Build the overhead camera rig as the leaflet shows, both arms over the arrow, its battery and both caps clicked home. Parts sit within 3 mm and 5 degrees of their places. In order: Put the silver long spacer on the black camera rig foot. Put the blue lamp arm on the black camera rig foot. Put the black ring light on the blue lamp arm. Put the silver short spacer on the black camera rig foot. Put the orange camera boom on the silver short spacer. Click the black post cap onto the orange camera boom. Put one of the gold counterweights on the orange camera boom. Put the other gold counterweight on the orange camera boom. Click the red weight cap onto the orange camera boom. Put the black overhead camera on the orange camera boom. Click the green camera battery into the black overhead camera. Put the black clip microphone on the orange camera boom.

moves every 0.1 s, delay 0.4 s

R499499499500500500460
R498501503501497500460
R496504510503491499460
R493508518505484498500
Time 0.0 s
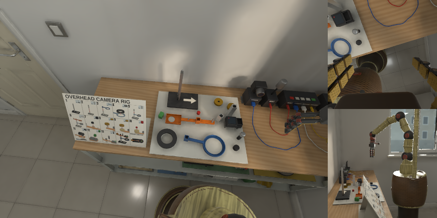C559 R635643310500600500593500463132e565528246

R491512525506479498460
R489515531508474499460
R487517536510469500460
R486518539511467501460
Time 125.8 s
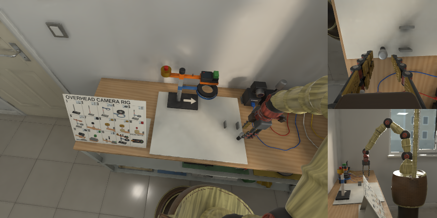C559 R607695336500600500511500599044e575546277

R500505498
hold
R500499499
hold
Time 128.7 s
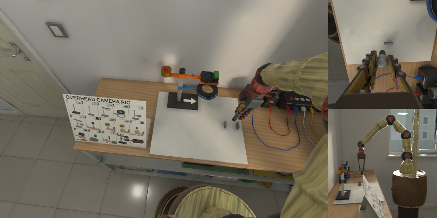C559 R588669353501600500511500599026e561537272

R466458531
R465460531
R463465534
R461471536
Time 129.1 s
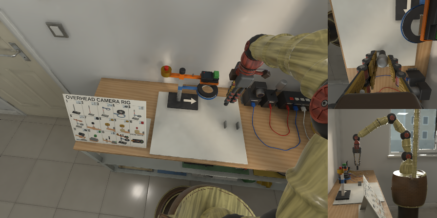C559 R576653365501600500511500599026e557536273

R460480537
R460488535501500502500
R464496531
R471501526
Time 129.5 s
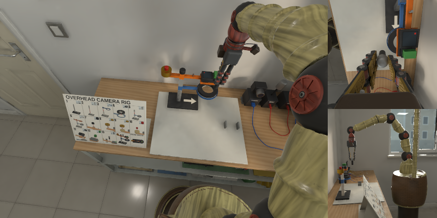C559 R559635381500600500511500599026e551538281

R480507518
R487511511
R494509504
R499504500
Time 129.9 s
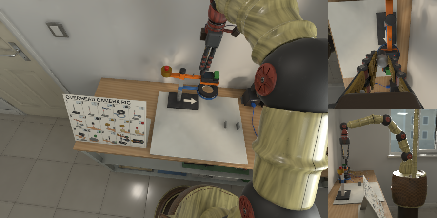C559 R543631396499600500511500599026e546544292

R501500498
R501499498
hold
hold
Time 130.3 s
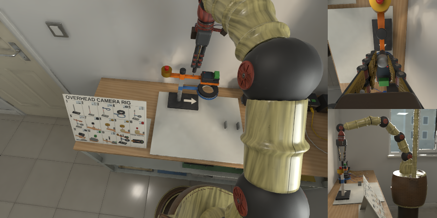C559 R538636400499600500511500599026e545546295

R501502498
R502505498
R502505498
R501504498
